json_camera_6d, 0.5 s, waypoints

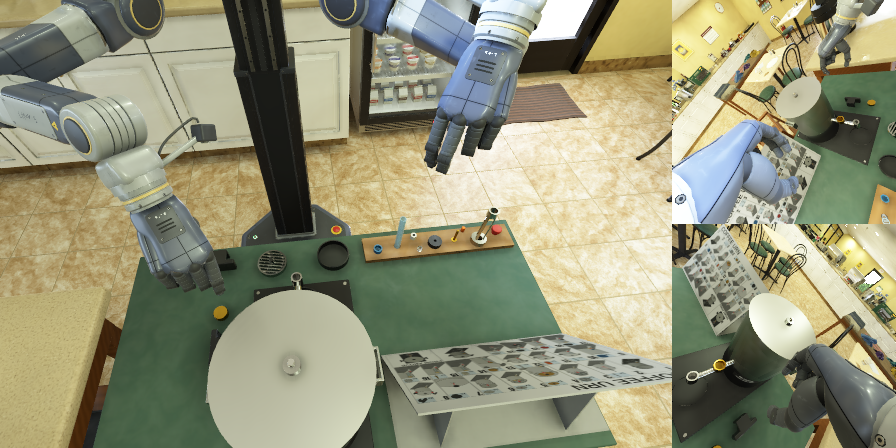R -194 74 534, 1 60 80, 59 65 -49, 32, tips 15 14 124, 15 79 126, 6 44 74, -10 40 66, -21 39 59. L 152 -103 488, 1 59 81, 48 -71 51, 36, tips 15 -21 124, 24 -72 126, 6 -72 125, -10 -40 66, -21 -39 60. Base. Camera 807, -2 -59 -81
{"right": {"position": [-0.194, 0.074, 0.534], "rotation": [0.811, -0.476, 0.341, 0.586, 0.647, -0.488], "gripper": 0.032, "thumb": [0.015, 0.014, 0.124], "index": [0.015, 0.079, 0.126], "middle": [0.006, 0.044, 0.074], "ring": [-0.010, 0.040, 0.066], "little": [-0.021, 0.039, 0.059]}, "left": {"position": [0.152, -0.103, 0.488], "rotation": [-0.879, -0.380, 0.289, 0.477, -0.714, 0.512], "gripper": 0.036, "thumb": [0.015, -0.021, 0.124], "index": [0.024, -0.072, 0.126], "middle": [0.006, -0.072, 0.125], "ring": [-0.010, -0.040, 0.066], "little": [-0.021, -0.039, 0.060]}, "base": [0.000, 0.000, 0.000]}

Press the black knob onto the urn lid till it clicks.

{"right": {"position": [-0.310, 0.052, 0.697], "rotation": [0.359, -0.758, 0.545, 0.933, 0.283, -0.221], "gripper": 0.034, "thumb": [0.015, 0.013, 0.124], "index": [0.015, 0.080, 0.126], "middle": [0.006, 0.044, 0.073], "ring": [-0.010, 0.040, 0.066], "little": [-0.020, 0.039, 0.059]}, "left": {"position": [0.152, -0.103, 0.488], "rotation": [-0.879, -0.379, 0.290, 0.477, -0.715, 0.511], "gripper": 0.036, "thumb": [0.015, -0.021, 0.124], "index": [0.024, -0.072, 0.126], "middle": [0.006, -0.072, 0.125], "ring": [-0.010, -0.040, 0.066], "little": [-0.021, -0.039, 0.060]}, "base": [0.000, 0.000, 0.000]}
